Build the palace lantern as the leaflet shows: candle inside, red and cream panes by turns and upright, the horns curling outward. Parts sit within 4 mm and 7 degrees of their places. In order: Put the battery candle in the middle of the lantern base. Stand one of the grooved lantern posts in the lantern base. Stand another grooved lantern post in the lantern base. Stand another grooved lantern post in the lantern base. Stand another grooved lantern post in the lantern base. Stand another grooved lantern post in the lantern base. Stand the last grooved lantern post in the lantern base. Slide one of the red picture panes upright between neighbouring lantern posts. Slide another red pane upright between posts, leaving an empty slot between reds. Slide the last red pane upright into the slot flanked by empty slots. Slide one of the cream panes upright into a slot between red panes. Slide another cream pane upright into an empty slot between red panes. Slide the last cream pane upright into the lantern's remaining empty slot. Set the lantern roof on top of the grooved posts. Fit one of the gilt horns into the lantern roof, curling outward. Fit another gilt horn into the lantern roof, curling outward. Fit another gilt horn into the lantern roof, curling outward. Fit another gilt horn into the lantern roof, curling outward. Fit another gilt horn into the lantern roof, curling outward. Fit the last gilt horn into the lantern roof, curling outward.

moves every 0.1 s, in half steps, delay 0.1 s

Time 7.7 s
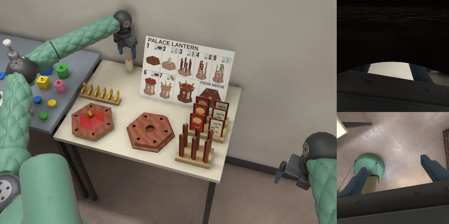C551 R592724365500600500587500451110e579689240 L442779578500600500587500451069e344730498

hold
L500516500
L500540500
L499568499
L499582499e516536506
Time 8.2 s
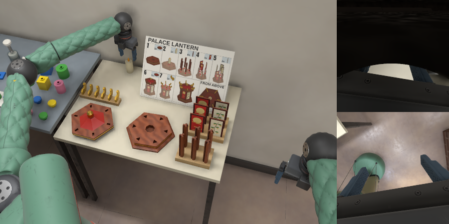C551 R592725365500600500587500451110e579689240 L443785578500600500587500451069e344734499

L497572500
L499546499
L497520497
hold
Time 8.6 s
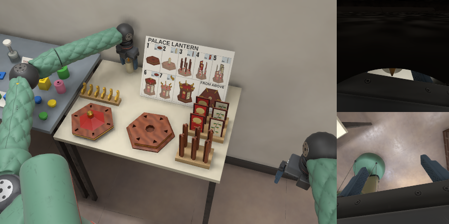C551 R592725365500600500587500451110e579690240 L443799578500600500587500451069e344739499

hold
L497498500500500500460
L497498500500500500460
L499498499499500499460
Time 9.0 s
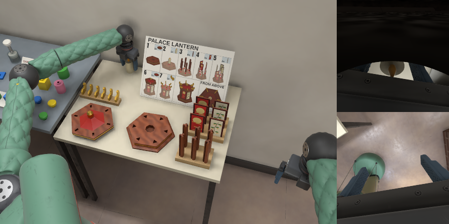C551 R592725365500600500587500451110e579690240 L443799578500600500587500451069e344739499

L499496499499500499460
L497498500500500500460
L499498499500500500490
L499498499500500500490
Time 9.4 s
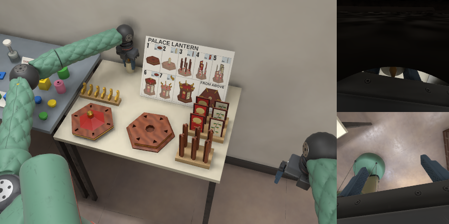C551 R592725365500600500587500451110e579690240 L443799578500600500587500451037e344739499

L499498499500500500490
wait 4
L497484500
L498466496
L501446476
L500434450e483472495
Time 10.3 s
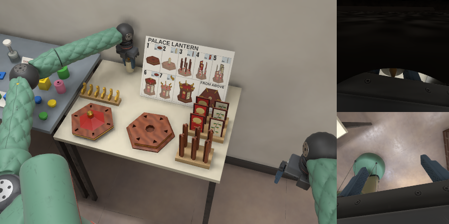C551 R592725365500600500587500451110e579690240 L443795578500600500587500451037e343737498

L501442422
L503460402
L506480391
L506486388e466494490
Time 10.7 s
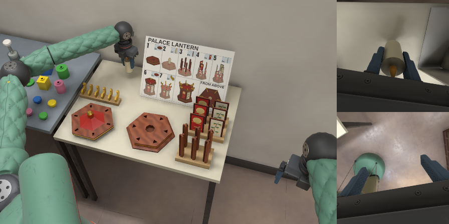C551 R592725365500600500587500451110e580689240 L445784557500600501587500451037e333733496

L509490388
L511490385
L517490388
L523490387
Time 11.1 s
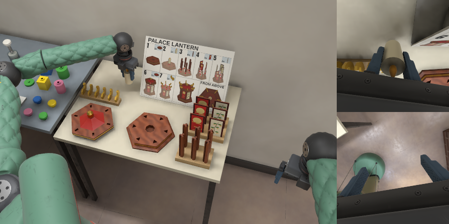C551 R592725365500600500587500451110e580689240 L447783534500600500587500451037e327732494

L530492391e513496504
L534492393e521494506
L540492395e530492509
L544492396e541492511
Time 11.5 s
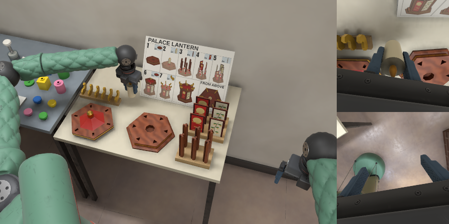C551 R592725365500600500587500451110e580689240 L454781514500600500587500451037e329730495

L550492399
L553492402500500500500
L554496400
L553502405e570494513
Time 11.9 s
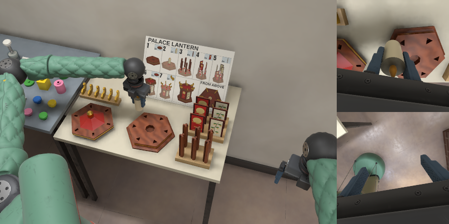C551 R592725365500600500587500451110e580689240 L465780493500600501587500451037e340728497

L545514419
L534524436
L517530464
L504528487
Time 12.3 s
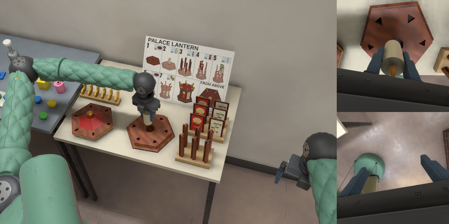C551 R592725365500600500587500451110e579689241 L474784477500600500587500451037e350729499

L497516497
hold
hold
hold
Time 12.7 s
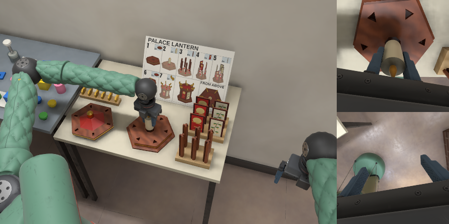C551 R592724365500600500587500451110e579689240 L474788476500600500587500451037e350731499

hold
L497500500
L497504500
L499508501499500499500
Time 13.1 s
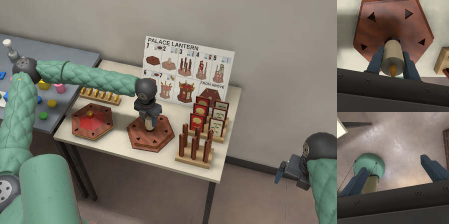C551 R592725365500600500587500451110e579689240 L474788476500600500587500451037e350731499

L499508501
L497508500
L497508500
L499510499
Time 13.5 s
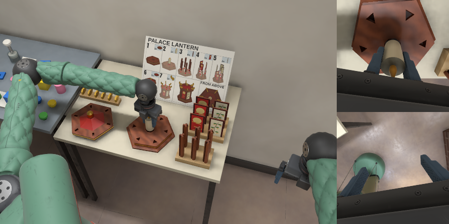C551 R592725365500600500587500451110e579689240 L474791477500600500587499451037e350732499

L499510499
L499510499
L497508500
L496508499
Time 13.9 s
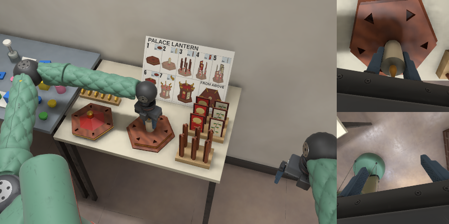C551 R592725365500600500587500451110e579689240 L474793476500600499587499451037e350734499

L496508499
L499510499
L499510499
L499506499
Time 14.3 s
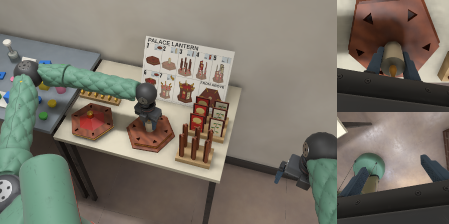C551 R592725365500600500587500451110e579689240 L474796476500600499587499451037e350735500

L497502500
L497500500
Le504498501
hold
hold
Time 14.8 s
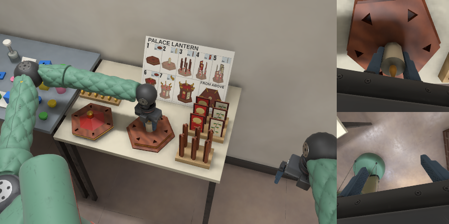C551 R592724365500600500587500451110e580689240 L474796476501600499587499451037e350735500

L497500500500500500518
hold
hold
hold
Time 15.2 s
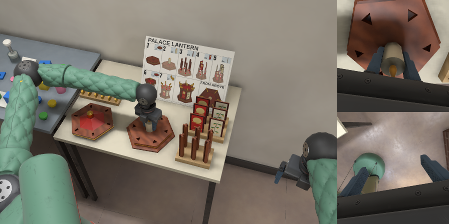C551 R592725365500600500587500451110e580689240 L474797477500600499587499451055e350735499

hold
hold
L499490499
L499480499
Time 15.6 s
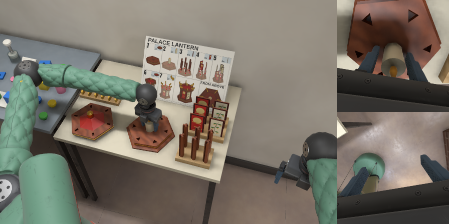C551 R592725365500600500587500451110e580689240 L474796477500600499587499451055e350735499

L499458499
L497430500
L503412497500504500500e513460498
L515404490500510500500e525456499
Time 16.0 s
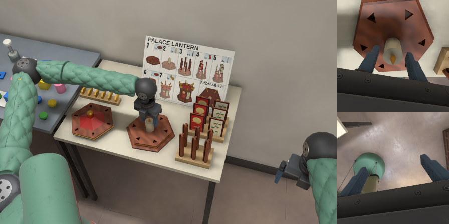C551 R592724365500600500587500451110e580689240 L475783476501600499587499450055e350729499

L533412479500514500500e550456500
L555428467500516500500
L572440458500516500500
L579446456500514500500
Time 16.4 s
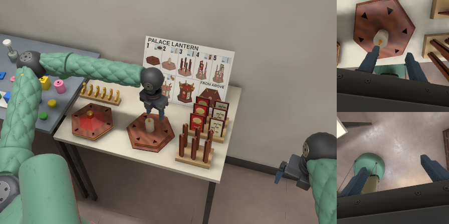C551 R592725365500600500587500451110e579689240 L486768470500600499580499441055e363720499

L579450453500512500481
L579452453500512500500e603470489
L579456453500514500500
L575466458500518500500
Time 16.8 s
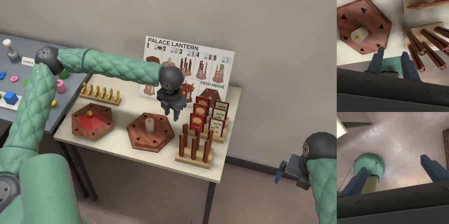C551 R592725365500600500587500451110e579689240 L503758461500600499574500433036e383713497

L560484465500518500500
L532502480501514499500
L510508493501508499500
hold
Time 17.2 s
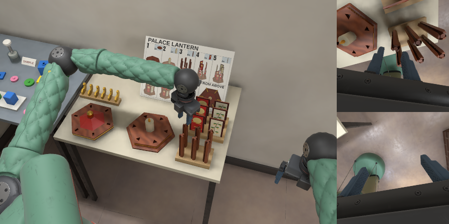C551 R592725365500600500587500451110e579688241 L512757456499600500567500426036e393713495

hold
hold
hold
L503514494
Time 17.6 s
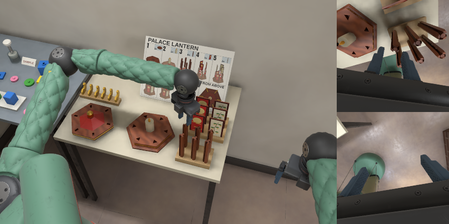C551 R592725365500600500587500451110e579689240 L512757456499600500567500426036e393713495

L504534490499498499500
L503564491e513532504
L500578497501498499500e507542507
L497570500e509540505
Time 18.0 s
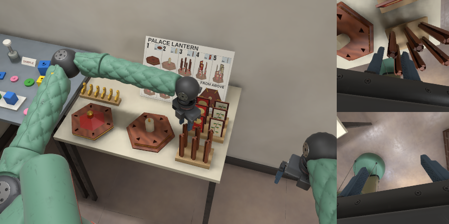C551 R592725365500600500587500451110e579688240 L513770454500600500568500427036e394719496

L497544500
L497518497
L497504497
hold
